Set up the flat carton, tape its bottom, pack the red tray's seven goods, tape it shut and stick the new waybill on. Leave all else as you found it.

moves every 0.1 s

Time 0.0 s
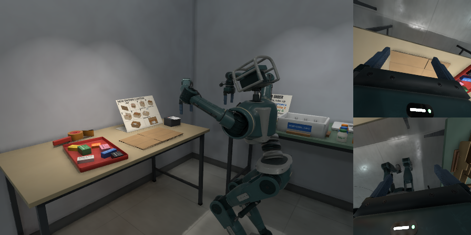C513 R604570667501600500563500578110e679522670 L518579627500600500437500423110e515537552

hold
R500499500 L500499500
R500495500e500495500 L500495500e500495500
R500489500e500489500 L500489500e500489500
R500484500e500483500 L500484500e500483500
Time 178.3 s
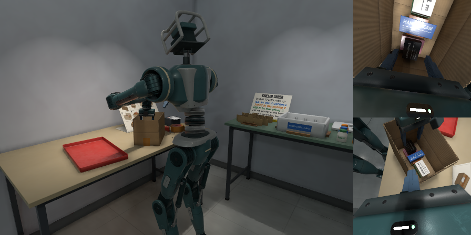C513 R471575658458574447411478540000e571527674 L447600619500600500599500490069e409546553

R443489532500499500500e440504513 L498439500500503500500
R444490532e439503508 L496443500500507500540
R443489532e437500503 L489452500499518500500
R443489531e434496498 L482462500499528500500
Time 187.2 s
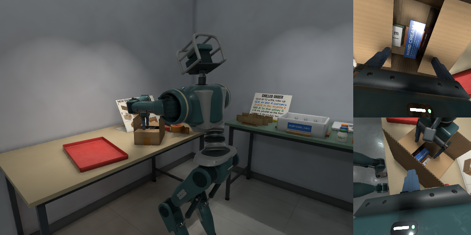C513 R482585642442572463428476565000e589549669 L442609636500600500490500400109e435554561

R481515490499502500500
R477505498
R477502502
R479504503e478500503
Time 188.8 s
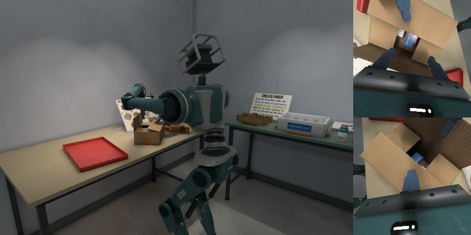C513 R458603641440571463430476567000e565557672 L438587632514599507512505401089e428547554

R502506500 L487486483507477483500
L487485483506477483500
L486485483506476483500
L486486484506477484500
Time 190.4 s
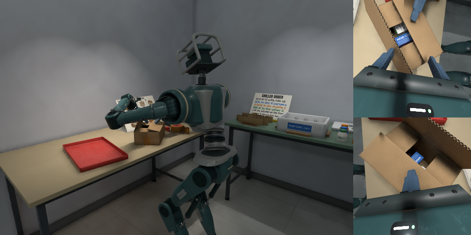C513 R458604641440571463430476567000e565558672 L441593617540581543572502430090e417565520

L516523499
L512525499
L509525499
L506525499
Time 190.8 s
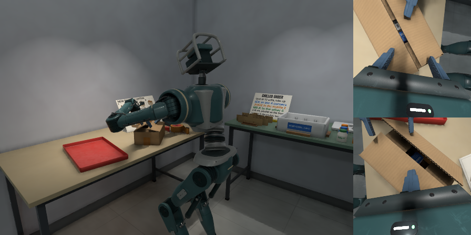C513 R458604641440571463430475567000e565558672 L446601617540581543571502430089e418569519

L503522499
L501520499
L500518499
L499514499
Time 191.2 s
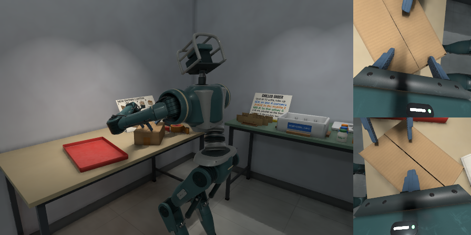C513 R459605641441572463429476567000e565558672 L448606617541580543571501429088e419571518

L499512499
hold
hold
hold
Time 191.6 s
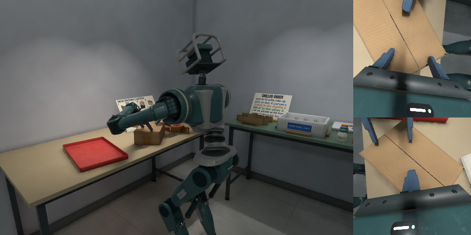C513 R459605641441572463429476567000e565558672 L447606617542580543571500429088e419571519

hold
R498501501 L499511499
hold
hold
hold
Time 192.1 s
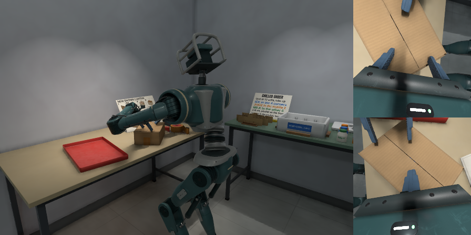C513 R458605641441572463429476567000e565558672 L447606617542580543571500429088e419571519

R503491503
R507480507500501499540
R510473520499507498540
R511475534497514495540
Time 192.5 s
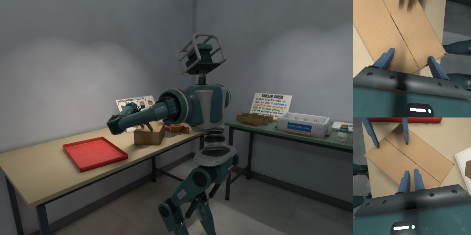C513 R462596647440573467434478572016e568555672 L447606617542580543571500429088e419571519

R511489551495525491540e515485501
R510505563494534488539e511488500
R512515567495539486500e507491500
R515520563496540484500e498491501
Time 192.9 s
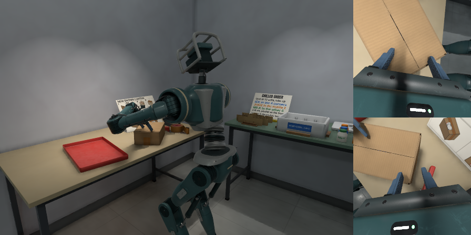C513 R467598673443582490474494596052e573550672 L447606617542580543571500429089e419571519

R517527550497538480500
R515530535497533477500
R510526517497524480500
R506520505497515485500
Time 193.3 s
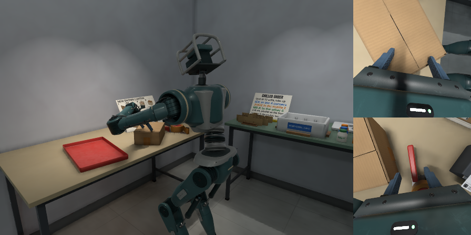C513 R473609685468595505516500599060e566548672 L447606617542580543571500429089e419572519

R503511500498508492500
hold
hold
hold
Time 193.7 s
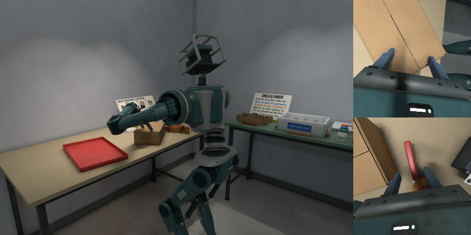C513 R474611685473596506520500598060e562548672 L447606617542580543571500429089e419572519

R499509500
R499518501
R499527502
R499532502
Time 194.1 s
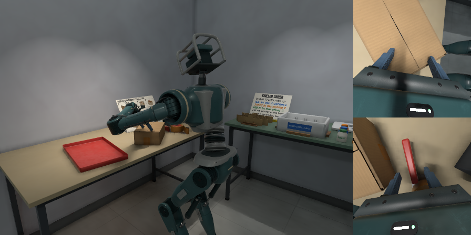C513 R474619685473596505520500598060e562551672 L447606617542580543571500430089e419572519

R500533501
R500529501e496510498
R499522500e495504499
R499515500e498504499
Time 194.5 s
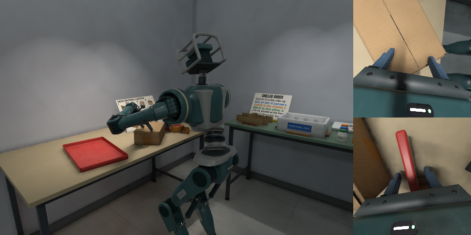C513 R474630685473596505520500598060e560555672 L447606617542580543571500430089e419571519

R499508500e498503500
hold
hold
hold
R500500501500500500460
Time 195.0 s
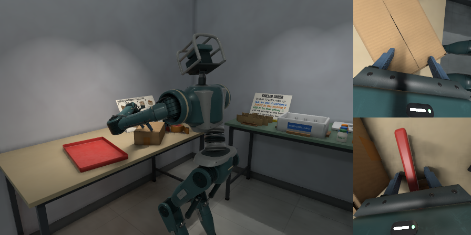C513 R474631685473596505520500598060e559556672 L447606617542580543571500430089e419572519

R500500501500500500460
R499501500500500500460
R499501500500500500460
R499501500500500500462
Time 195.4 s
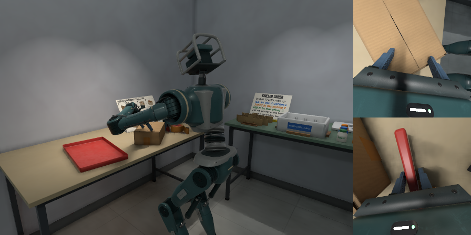C513 R474631685473596506520500598028e559556672 L447606617542580543571500430089e419572519

hold
hold
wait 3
R500500500
R500494500
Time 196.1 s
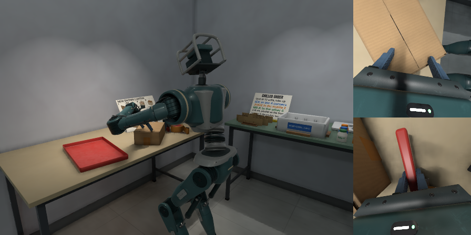C513 R474631685473596505520500598022e560556672 L447606617542580543571500430089e419572519

R499485501499499500500
R494473503496497501500
R488465505492494503500
R478464508486490509500
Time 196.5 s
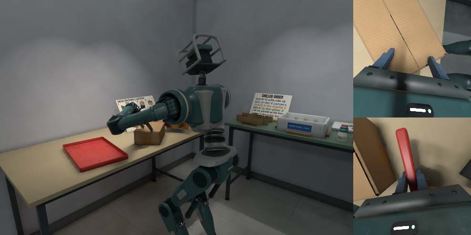C513 R470619687467594495514509599022e560553672 L447606617542580543571500430089e419572519

R469465509481486517500
R467461507481486526500
R471455505485489532500
R479451504493495536500
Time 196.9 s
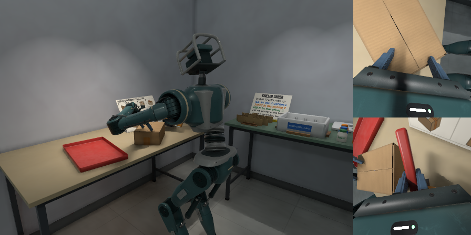C513 R457602690436569466486533593022e556559671 L447606617542580543571500430089e419572519

R485449503499499538500e528514500
R490450502504503538500e534515498
R493453500507507537500e534521495
R493459498510511536500e528528492
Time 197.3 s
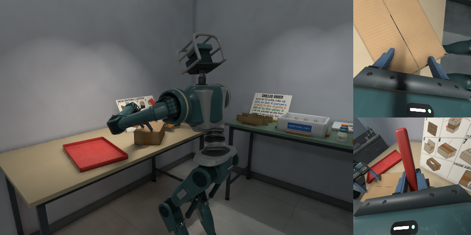C513 R453581690407526475478515597022e569567670 L447606617542580543571500430089e419571519

R492464496510514535500
R489469492509517532500e506554476
R489473488507519529500e492566465
R493479489504517523500e488555465
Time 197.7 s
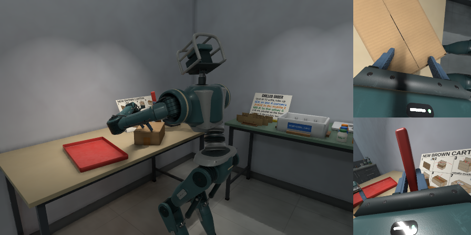C513 R449569687402483500501496600022e572588660 L447606617542580543571500430089e419571519

R497486492501513515500e489537472
R499492495500507508500e493519484
Re497507494
hold
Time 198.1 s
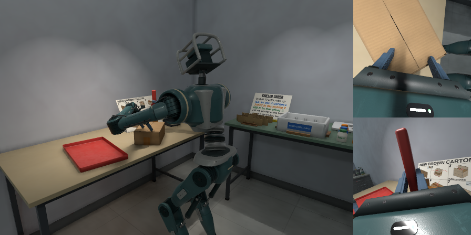C513 R449566685404473509511497599022e569598652 L447606617542580543571500430089e419571519

hold
R498499495
R497498490501499500500
R497498486
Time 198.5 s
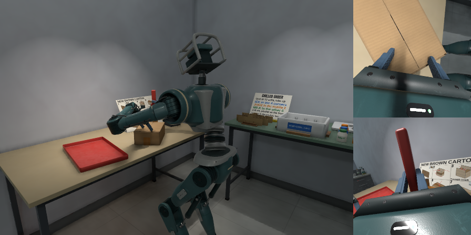C513 R449565682404473509510496599022e569598652 L447606617542580543571500430089e419571519

R498499485
R498500487
R498500492499499501500
hold
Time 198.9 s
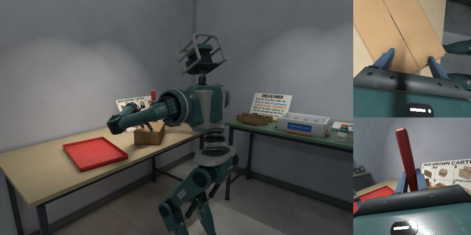C513 R448565678404472508510493599022e570598652 L447606617542580542571500430089e419571519

hold
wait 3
R498497498
R498494498
R499490498
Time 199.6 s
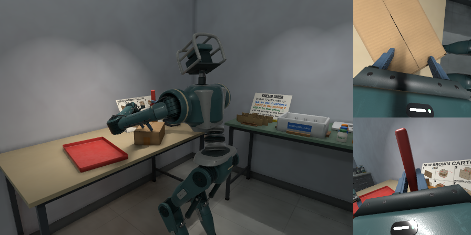C513 R448564678404472508510493599022e570598652 L447606617542580542571500430089e419571519

R499486498
R499483498
R499481498
R498481498
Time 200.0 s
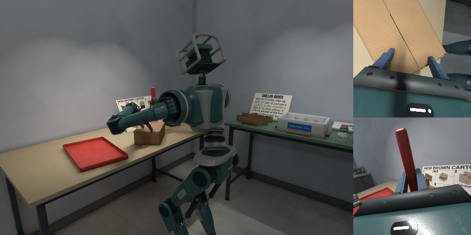C513 R448558678404472507510493599022e571592657 L447606617542580542571500430089e419571519

R498482497
R498486493498500500500
R499491491
R498498486503500500500
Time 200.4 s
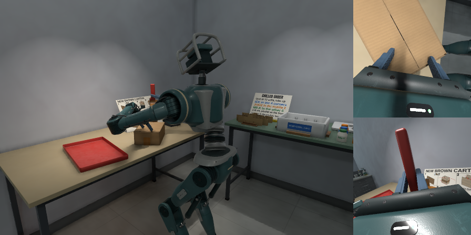C513 R448552675404473508510496599022e573585662 L447606617542580543571500430089e419571519

R497503480504500500500
R496506473505500500500e500502499
R497506470506500499500
R497506473505499499500e500498501
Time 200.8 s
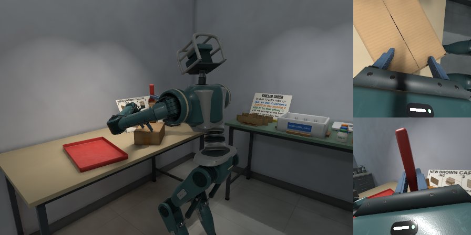C513 R447553665404471506510489599022e573584662 L447606617542580543571500430089e419571519

R497507481503499499500e499500500
R497507490e499501500
Re500501500
hold
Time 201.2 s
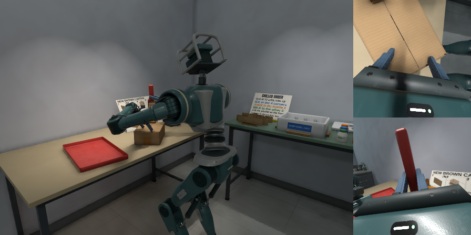C513 R447552659404471505510485598022e572584663 L447606617542580543571500430089e419571519

R498507501499500498500
hold
hold
L498505499499499501460
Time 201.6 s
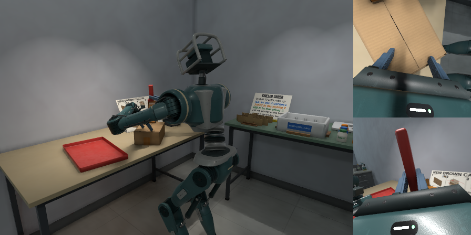C513 R446553659404472505510485598022e572583663 L447606617542580543571500430089e419571519

L495499498501498499460
L486494497507496494460
R499507498 L476490497514494489460
R499507489502500499500e500503498 L469492496519492486460
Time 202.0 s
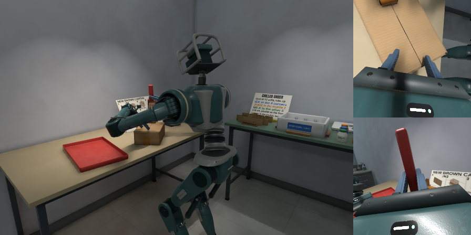C513 R446553659404472505510485598022e572583663 L442603616547571552575500433061e419574512

R498508478505500499500e498501499 L466498495520491485460
R496509459509499498500e493496502 L471506495516493487460
R494511443512499497500e485493504 L480513497511495491460
R493513434514500497500e478495503 L491514499506497496466
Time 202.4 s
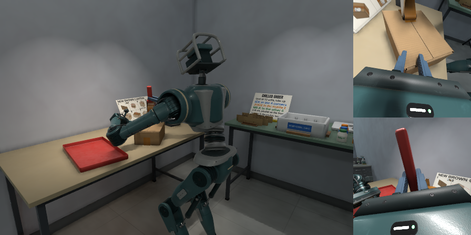C513 R445553643404472501510471595022e569580664 L430605614551547571581500442025e423582502

R493516433515500497500e472499500 L498512500502499499500
R493519433515499497500e467503496 L500513500
R493521433515499497500e463507492
R492523433514499496500e459510487
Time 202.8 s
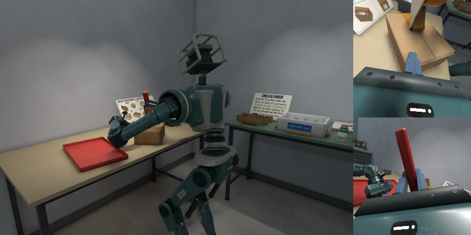C513 R443557615403475495510445583022e555579664 L430605615551543574582501443000e424584502

R492525433514499496500
R492526435514499497500
R493527436514499498500
R494528439514499497500
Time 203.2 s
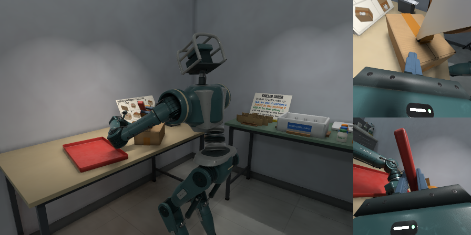C513 R440566588403481489508424565022e536582656 L430605615551543574582501443000e424584502

R494528444513499497500
R494526452512500498500
R495523459510500498500 L501513499
R496520465508500498500
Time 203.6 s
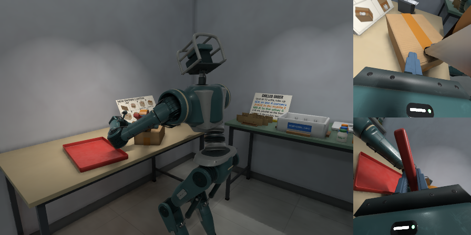C513 R438575567402487485505411545022e522585645 L430605615551543574582501443000e424584502

R496518471506499499500
R497517478504499499500
R498518485501500499500
R498518495500501499500
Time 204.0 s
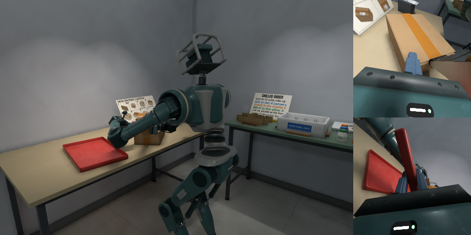C513 R437582556402490483504407536022e516587637 L430605614551543574582501443000e424584502

R498517505501501499500
R500510508
R500506511504500500500
R499503512
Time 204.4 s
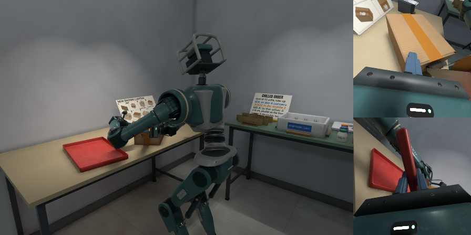C513 R438587557402490482502408538022e519589637 L430605614551543574582501443000e424584502

R498501511
R498500508
R497500507
hold
hold
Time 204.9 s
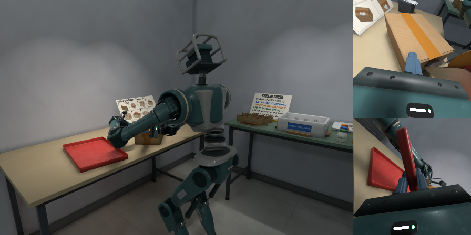C513 R438588559402490482502407538022e520589639 L430605614551543574582501443000e424584502

hold
R498502506
R498505505
R498508505
R498510505
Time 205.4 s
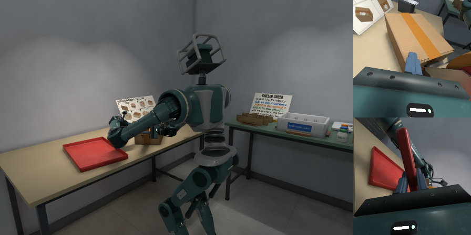C513 R438590558402490482502407537022e520590638 L430605615551543574582501443000e424584502

R498509505
R498506506
R498496510499502501500
R498485516493502501500
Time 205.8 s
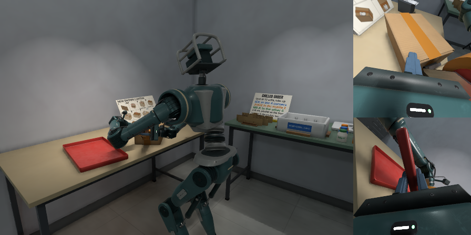C513 R438591559402489483503408540022e521591638 L430605614551543574582501443000e424584502

R500472525485501502500
R501463533479501503500
R501462537476501503500
R501467536478501502500
